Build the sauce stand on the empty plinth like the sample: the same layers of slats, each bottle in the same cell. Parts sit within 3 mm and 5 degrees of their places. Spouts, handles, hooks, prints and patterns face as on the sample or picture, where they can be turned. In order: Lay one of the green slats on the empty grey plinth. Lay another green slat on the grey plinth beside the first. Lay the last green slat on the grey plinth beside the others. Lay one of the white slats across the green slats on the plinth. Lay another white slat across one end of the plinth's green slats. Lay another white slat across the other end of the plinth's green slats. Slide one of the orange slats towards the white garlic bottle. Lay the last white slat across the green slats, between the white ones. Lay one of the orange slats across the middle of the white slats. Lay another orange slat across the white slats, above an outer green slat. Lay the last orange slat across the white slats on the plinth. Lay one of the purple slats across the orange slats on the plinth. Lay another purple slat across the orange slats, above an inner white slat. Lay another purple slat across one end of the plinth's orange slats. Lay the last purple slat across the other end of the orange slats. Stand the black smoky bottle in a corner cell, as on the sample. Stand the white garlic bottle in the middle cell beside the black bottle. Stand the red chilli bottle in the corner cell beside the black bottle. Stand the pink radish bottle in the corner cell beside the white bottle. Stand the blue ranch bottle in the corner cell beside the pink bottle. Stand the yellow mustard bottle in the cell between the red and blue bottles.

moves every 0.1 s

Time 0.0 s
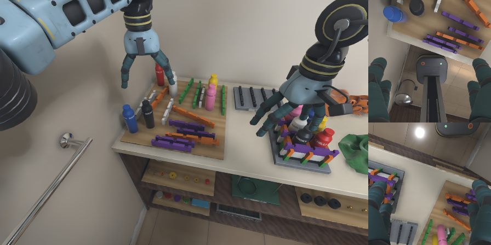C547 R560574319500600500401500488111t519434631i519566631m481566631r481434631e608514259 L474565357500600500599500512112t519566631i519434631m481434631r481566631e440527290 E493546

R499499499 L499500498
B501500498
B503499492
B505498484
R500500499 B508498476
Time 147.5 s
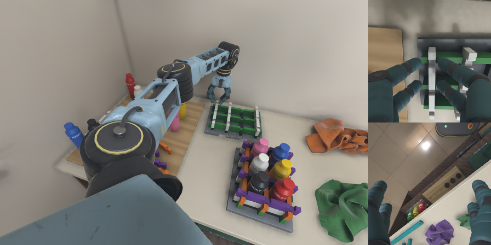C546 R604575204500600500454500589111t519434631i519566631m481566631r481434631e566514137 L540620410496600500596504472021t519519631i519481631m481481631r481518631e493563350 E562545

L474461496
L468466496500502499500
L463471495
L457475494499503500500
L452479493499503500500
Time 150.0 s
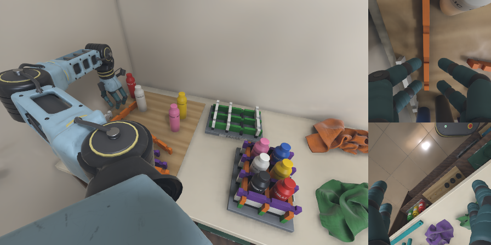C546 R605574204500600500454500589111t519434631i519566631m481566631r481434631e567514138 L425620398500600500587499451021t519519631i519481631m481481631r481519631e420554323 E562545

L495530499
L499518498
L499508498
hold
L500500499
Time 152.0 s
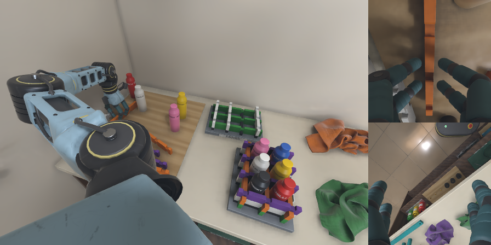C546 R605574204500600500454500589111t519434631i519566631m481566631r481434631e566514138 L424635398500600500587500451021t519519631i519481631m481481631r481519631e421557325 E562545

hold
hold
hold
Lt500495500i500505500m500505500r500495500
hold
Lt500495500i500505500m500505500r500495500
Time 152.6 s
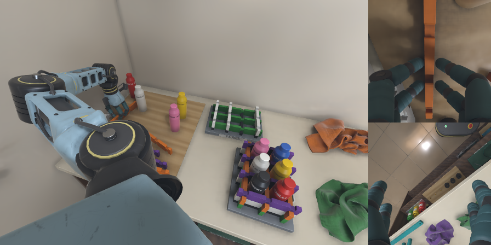C546 R605574204500600500454500589111t519434631i519566631m481566631r481434631e567514138 L424636398500600500587500451013t519515631i519485631m481485631r481515631e421558325 E562545

Lt500495500i500505500m500505500r500495500
Lt500495500i500505500m500505500r500495500
Lt499500500i500501500m500503500r500495500
Lt500489495i500518492m500518492r500483492
Lt500478487i500534478m500534478r500467479
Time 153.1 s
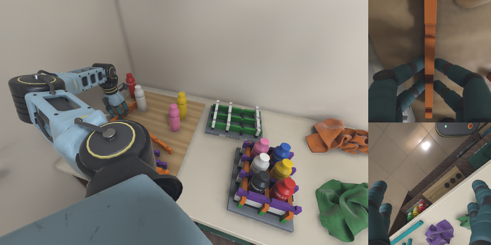C546 R605574204500600500454500589111t519434631i519566631m481566631r481434631e566514138 L424636398500600500587500451007t518511631i519488631m481488631r481511631e421558325 E562545

Lt500470480i500543465m500543464r500458465
hold
hold
L500497499
L501496501t500472482
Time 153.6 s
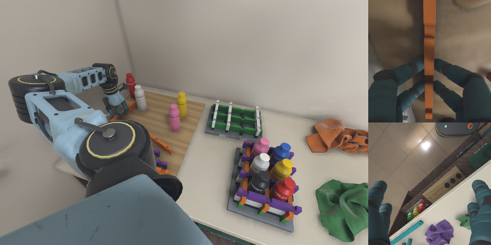C546 R605574204500600500454500589111t519434631i519566631m481566631r481434631e567514138 L424636398500600500587500451005t518510630i519489631m481489631r481510630e421558325 E562545

L504496507
L508498513
L511499518
L512499521
L512499520
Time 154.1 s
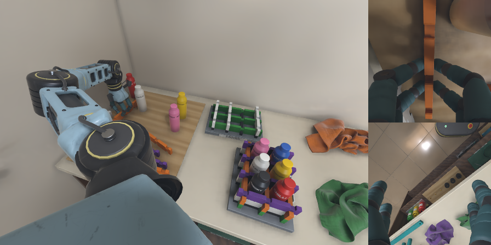C546 R605574204500600500454500589111t519434631i519566631m481566631r481434631e566514138 L427635405500600499587500451005t518510630i519489631m481489631r481510630e426558331 E562545

L510499517
L507500511
L503501505
L501501502
hold
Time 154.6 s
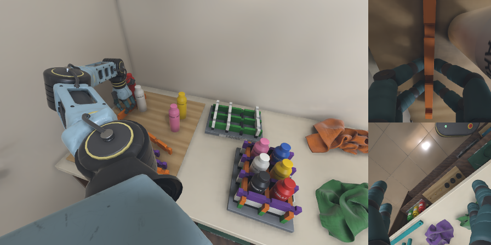C546 R605574204500600500454500589111t519434631i519566631m481566631r481434631e566514138 L430636409500600500587500451005t518510630i519489631m481489631r481510630e431559335 E562545

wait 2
Lt500479488i500535476m500535476r500467477
L499499498t500492497i500513494m500513494r500487494
Lt500501500i500499500m500499500r500501500
Lt500503500i500497500m500497500r500503500
Lt500505500i500495500m500496500r500505500
Lt500508500i500492499m500492499r500509499
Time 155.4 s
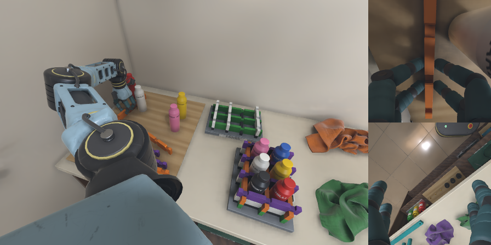C546 R605574204500600500454500589111t519434631i519566631m481566631r481434631e566514138 L430636409500600500587500451012t518514630i519485631m481485631r481513631e431559336 E562545

Li500493500m500493500r500508500
Lt500504501i500496500m500496500r500505500
L500498499
L500493499
L500486498e495501495
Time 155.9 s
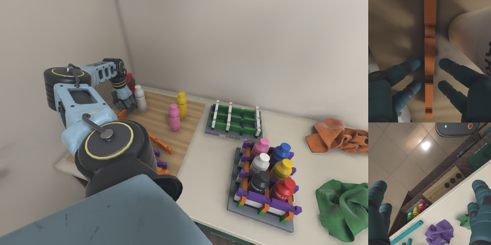C546 R605574204500600500454500589111t519434631i519566631m481566631r481434631e566514138 L430635409500600500587500451024t518520631i519479631m481480631r481520631e431559336 E562545

L498477497
L497470495501499502500
L493471490502498504500
L491476486504498507500
L489484482505498508500
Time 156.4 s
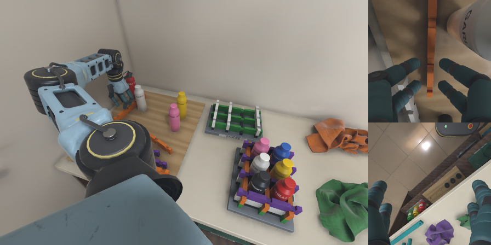C546 R605574204500600500454500589111t519434631i519566631m481566631r481434631e566514138 L428625407496600502588505453024t518520631i519479631m481480631r481520631e425556330 E562545

L489491481505497509500
L489495479505497510500
L490497477505496510500
L489498476505496511500e485492475
L487499474505496512500
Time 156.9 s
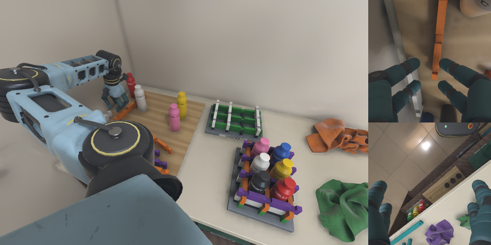C546 R605574204500600500454500589111t519434631i519566631m481566631r481434631e566514138 L423623398481598510588521458024t518520631i519479631m481480631r481520631e418552320 E562545

L485500473505496513500
L482500472506495514500
L477502473506495516500
L473504476506495516500e494491484
L472509482505495515500
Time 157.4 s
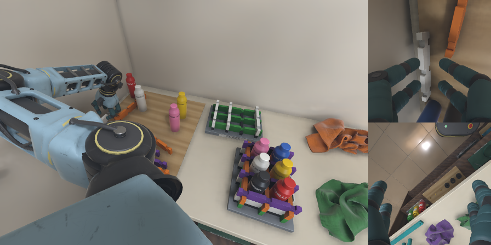C546 R605574204500600500454500589111t519434631i519566631m481566631r481434631e566514138 L414623388460590516584544467024t518520631i519479631m481480631r481521631e414547311 E562545

L474514487504496513500
L482517493
L491515497501499504500
L497510498
hold
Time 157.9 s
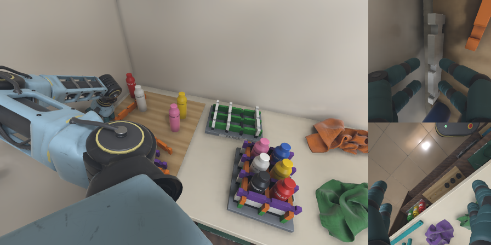C546 R605574204500600500454500589111t519434631i519566631m481566631r481434631e567514138 L407629385449584518579554472024t518520631i519479631m481480631r481521631e414547311 E562545

hold
hold
L496502500501500500500
L492506501
L492512501
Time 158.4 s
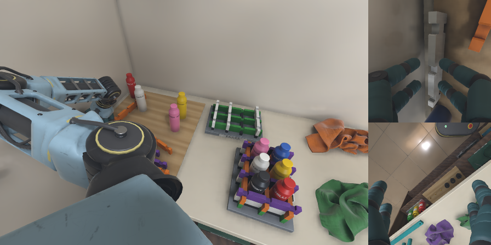C546 R605574204500600500454500589111t519434631i519566631m481566631r481434631e566514138 L405631385449584518579554472024t518520631i519479631m481480631r481521631e414547311 E562545

L494517500
L497517499e501507504
L499514499e501507504
L500508499e500505501
hold
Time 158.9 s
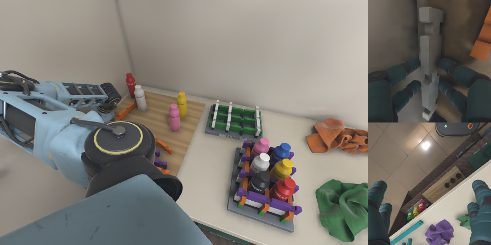C546 R605574204500600500454500589111t519434631i519566631m481566631r481434631e567514138 L404637385449584518579554472024t518520631i519479631m481480631r481520631e414550313 E562545

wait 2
Lt501501500r500500501
hold
L500501500
Lt500501500
Lr500501500
Lr500502500
hold
Lt500502501
Lr500503501
Lt500496500i500505500m500505500r500496500
hold
Lt500495500m500505500r500495500
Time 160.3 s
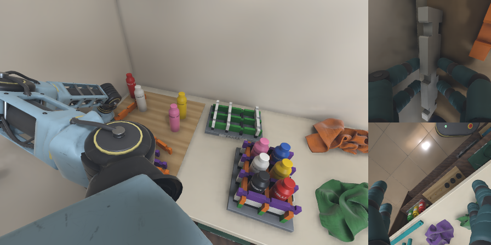C546 R605574204500600500454500589111t519434631i519566631m481566631r481434631e566514138 L404637385449584518579554472018t519517631i519482631m481483631r481517631e414550313 E562545

Lt500496500i500505500m500505500r500496500
Lt500496500i500505500m500505500r500496500
Lt500495500i500505500m500505500r500495500
Lt500499500i500502500m500505500r500498500
Lt500494497i500510496m500510496r500490496
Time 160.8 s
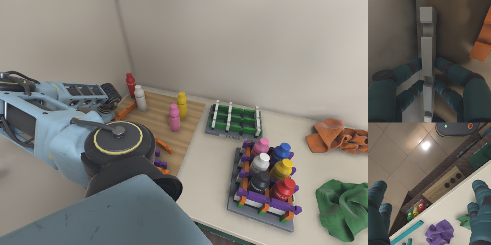C546 R605574204500600500454500589111t519434631i519566631m481566631r481434631e566514138 L404637385449584518579554472010t519513631i519487631m481487632r481514632e414550313 E562545

Lt500482490i500528484m500527484r500473484
Lt500472483i500540470m500539470r500460470
Lt500471481i500541467m500541466r500458466
Lt500472482m500540467
L500495499r500459467
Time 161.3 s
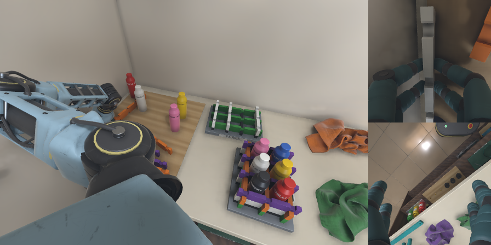C546 R605574204500600500454500589111t519434631i519566631m481566631r481434631e567514138 L404638385449584518579554472005t519510629i519489630m481490630r481511630e414550313 E562545

L500489499
L500478500
L502464500e497489490
L505452502499500499500e497486488
L510446505499500497500e498487490
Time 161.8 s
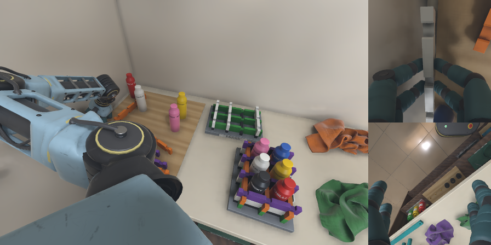C546 R605574204500600500454500589111t519434631i519566631m481566631r481434631e567514138 L405627386449584518579554472005t519510629i519489630m481490630r481511630e413546310 E562545

L516444508498500495500e500488495
L523445512498500494500e502491501
L532449515497499492500e505495510
L541453518496499490500
L551460519496499488500
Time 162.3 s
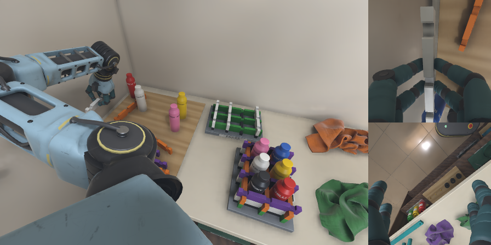C546 R605574204500600500454500589111t519434631i519566631m481566631r481434631e567514138 L416605391458589515585545471005t519510629i519489630m481490630r481511630e414543312 E562545

L558468520496500488500
L563476518496499488500e518506534
L566483515496499488500e520509535
L568490511496499489500e521511533
L569496508497500490500
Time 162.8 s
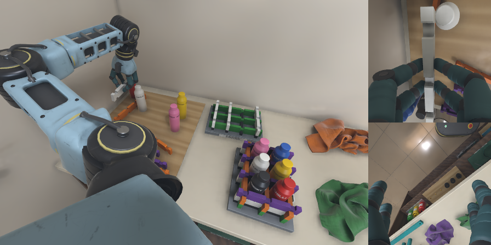C546 R605574204500600500454500589111t519434631i519566631m481566631r481434631e566514138 L442595398474596509591528470005t519510629i519489630m481490630r481511630e422545325 E562545

L569500505497499491500
L569502502498499492500
L570503499498499492500
L570503496498499493500
L570504494498500494500
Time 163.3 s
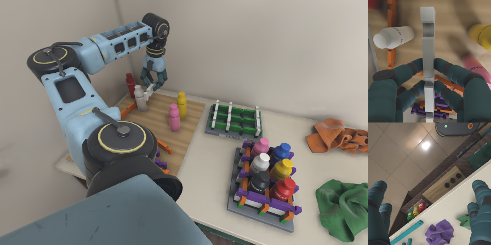C546 R605574204500600500454500589111t519434631i519566631m481566631r481434631e566514138 L472596399485599505594516470005t519510629i519489630m481490630r481511630e433548337 E562545

L569504492499500495500t499473484
L568505491499499496500
L568506490
L566506489500499497500
L564507489
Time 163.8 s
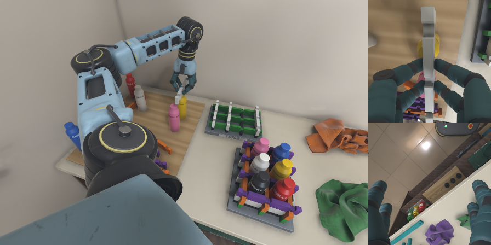C546 R604574204500600500454500589111t519434631i519566631m481566631r481434631e566514138 L502599396489599503595511471005t518511630i519489630m481490630r481511630e448553347 E562545

L562507489500500498500
L560508489500499498500
L559508489e547509512
L559509490
L559510491
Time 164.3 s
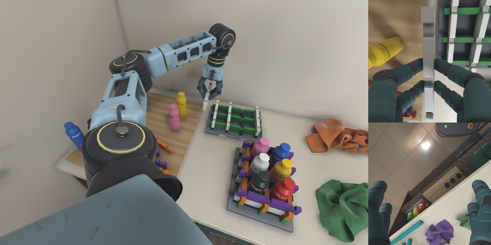C546 R604574204500600500454500589111t519434631i519566631m481566631r481434631e566514137 L528603392491600502596509472005t518511630i519489630m481490630r481511630e467558352 E562545

L558512492500500499500
L556514492500499499500
L552515493
L547516495
L542517496
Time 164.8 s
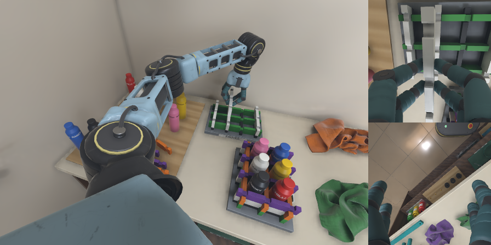C546 R604574204500600500454500589111t519434631i519566631m481566631r481434631e566514137 L551609389492600501596508473005t518511630i519489630m481490630r481511630e489562351 E562545

L537519497
L532520498
L527524499
L522530500
L514531500
